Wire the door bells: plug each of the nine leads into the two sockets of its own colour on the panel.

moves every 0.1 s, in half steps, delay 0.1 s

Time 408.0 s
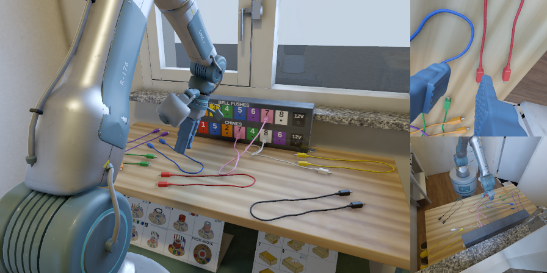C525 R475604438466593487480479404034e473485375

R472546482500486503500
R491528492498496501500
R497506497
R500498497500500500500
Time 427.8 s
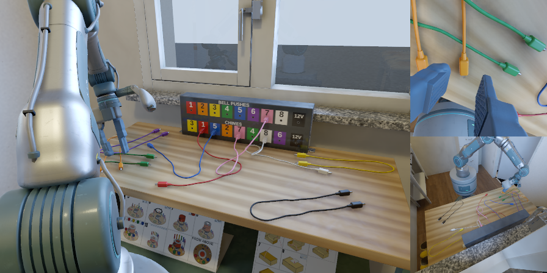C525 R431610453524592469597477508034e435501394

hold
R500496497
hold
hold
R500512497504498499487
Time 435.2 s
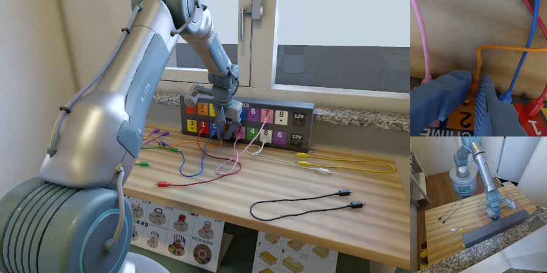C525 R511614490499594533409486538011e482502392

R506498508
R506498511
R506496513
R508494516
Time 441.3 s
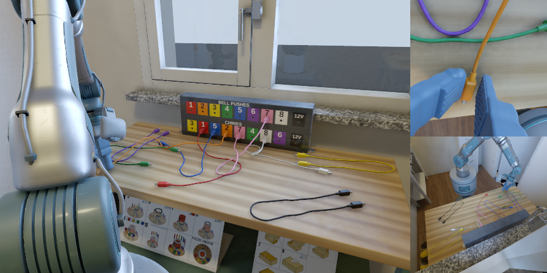C525 R420620447515597483576477439017e432495388

R500506497
hold
hold
R500504497500500500483
hold
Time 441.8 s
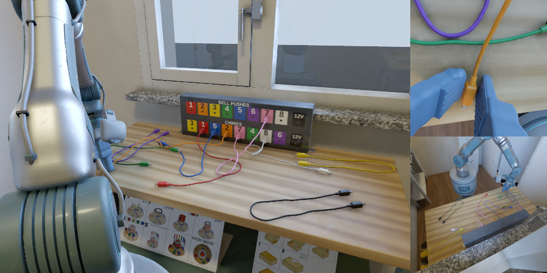C525 R420621447516597483576477439017e431496388

hold
hold
hold
hold
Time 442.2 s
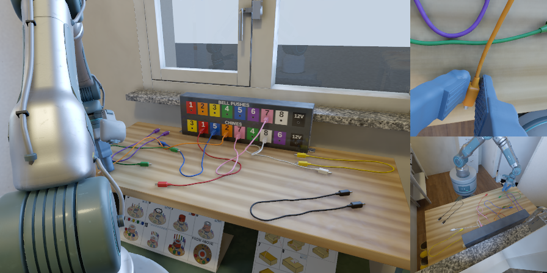C525 R420621447516597483576477439012e431496388

R500496497
R500486497
R500470497
R499456496
R499460496
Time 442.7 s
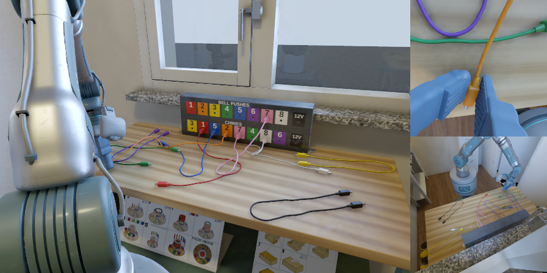C525 R420618447516597483576477439012e432495387

R500478497
hold
hold
hold
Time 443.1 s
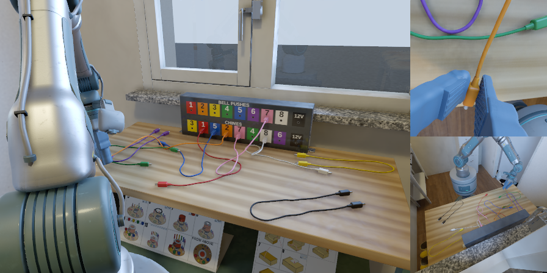C525 R420614447516597483576477439012e432493385

R520478509501506502500
R539462522500516503500
R555458532498536504500
R560468536498552504500
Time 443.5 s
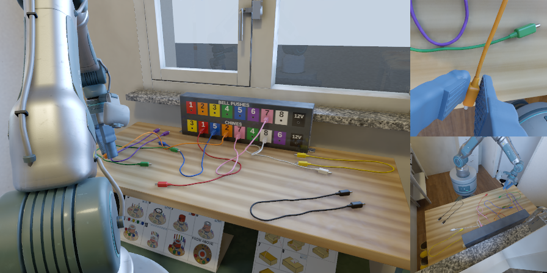C525 R424610449514598483573478435012e435492385

R559474537500562503500
R555478532500564503500
R550480529501564504500
R547480529501564504500
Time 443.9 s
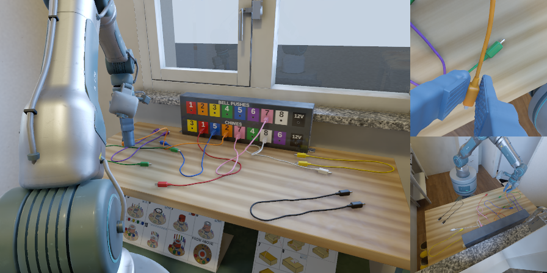C525 R436605457503598478540479411012e445494389

R544480528501564504500
R543482530503564503500
R541482528503566503500
R541482528505564503500
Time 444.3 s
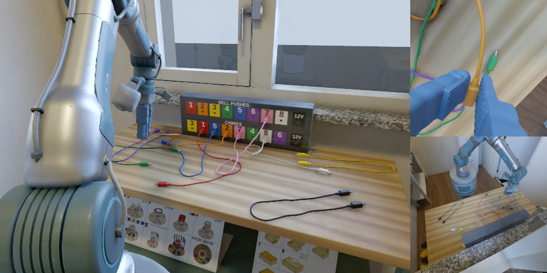C525 R447601465489598481488480403012e453495391

R541484528505564503500
R540482527505564503500
R541482528504564502500
R541482528504564502500
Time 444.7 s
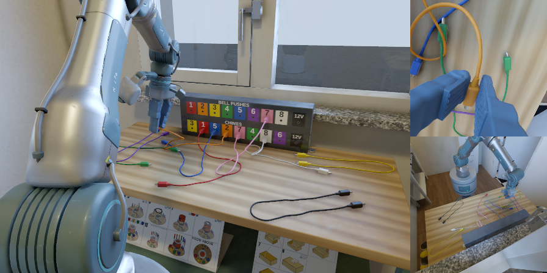C525 R456598471480598492445482419012e460494390

R543484530504566502500
R544482528506566501500
R545482530506564501500
R548480530506564501500
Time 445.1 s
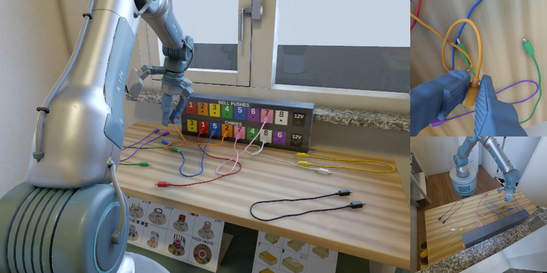C525 R465595478478597505413483454012e464493388

R552482532506564498500
R554482534505566496500
R556484537505564496500
R557488538504562499500
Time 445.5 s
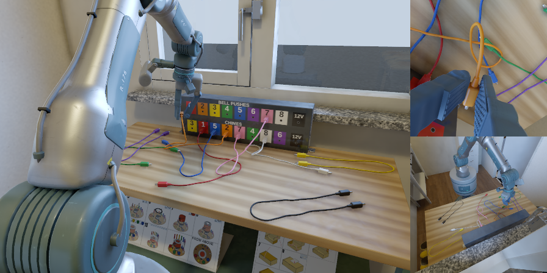C525 R476592485485597517401485499012e467493387

R552506538504556499500
R542522535503546497500
R530528533503528497500
R519522529503514497500
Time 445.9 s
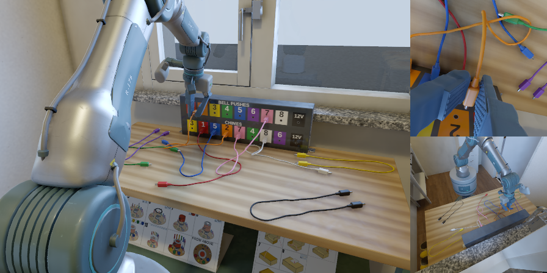C525 R486594494494597523407486535012e470497390

R508510516
hold
R500496497
hold
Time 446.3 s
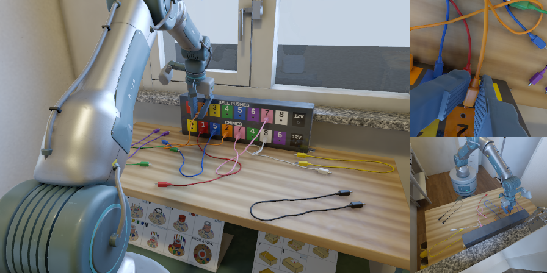C525 R488597497495597524409486538012e471500394

hold
R502498506
R505498512500502500500
R506498511
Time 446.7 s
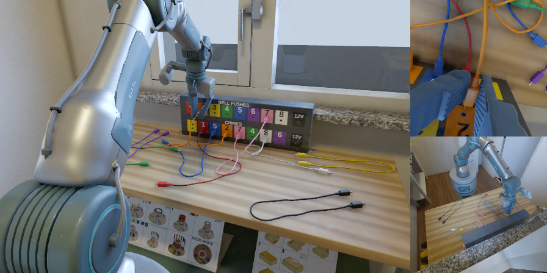C525 R488597498495597524409486538012e471501394

R505496509
R505496509
R505498509
R506498508
